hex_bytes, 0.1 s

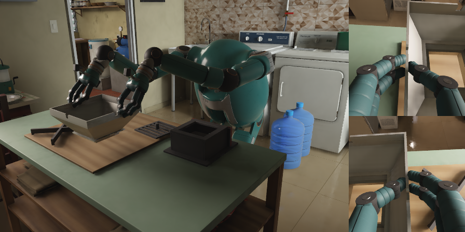R -388 321 1078, -46 71 -54, -76 0 65, 0, tips 0 -7 144, 12 8 145, -12 8 146. L -188 321 967, -47 70 -54, -75 0 66, 0, tips 0 7 145, 12 -7 146, -12 -7 146. Base. Camera 489, -1 33 94, 100 3 0

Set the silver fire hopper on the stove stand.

8117FE7F5800800800FFF8008008008008008008008008008108037F1800800800FF0800800800800800800800800800800800800
